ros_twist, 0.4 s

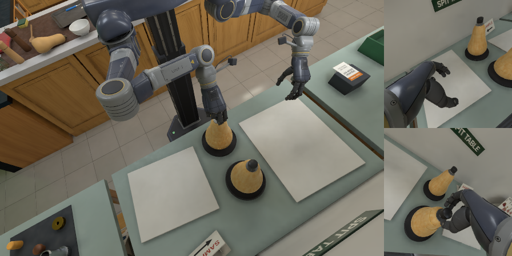R 417 -1 247, 0 -1 -100, 99 -17 0, 35, tips 15 22 124, 24 72 125, 6 72 125, -10 41 60, -21 39 54. L 440 309 217, -7 -35 -93, -98 18 0, 70, tips 15 -5 124, 24 -89 125, 6 -89 125, -10 -40 66, -21 -39 60. Base. Camera 757 -198 866, -48 11 -87, 45 88 -14

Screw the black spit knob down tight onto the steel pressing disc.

right_twist: {linear: {x: -0.004, y: -0.004, z: -0.001}, angular: {x: 0.01, y: 0.00, z: 1.93}}
right_gripper: {position: 0.035}
right_thumb: {thumb_x: 0.000, thumb_y: 0.000, thumb_z: 0.000}
right_index: {index_x: 0.000, index_y: 0.000, index_z: 0.000}
right_middle: {middle_x: 0.003, middle_y: -0.001, middle_z: 0.000}
right_ring: {ring_x: 0.000, ring_y: 0.002, ring_z: 0.009}
right_little: {little_x: -0.001, little_y: -0.001, little_z: 0.003}
left_twist: {linear: {x: 0.000, y: -0.001, z: 0.000}, angular: {x: 0.00, y: 0.00, z: 0.00}}
left_gripper: {position: 0.070}
left_thumb: {thumb_x: 0.000, thumb_y: 0.000, thumb_z: 0.000}
left_index: {index_x: 0.000, index_y: 0.000, index_z: 0.000}
left_middle: {middle_x: 0.000, middle_y: 0.000, middle_z: 0.000}
left_ring: {ring_x: 0.000, ring_y: 0.000, ring_z: 0.000}
left_little: {little_x: 0.000, little_y: 0.000, little_z: 0.000}
cmd_vel: {linear: {x: 0.000, y: 0.000}, angular: {z: 0.000}}
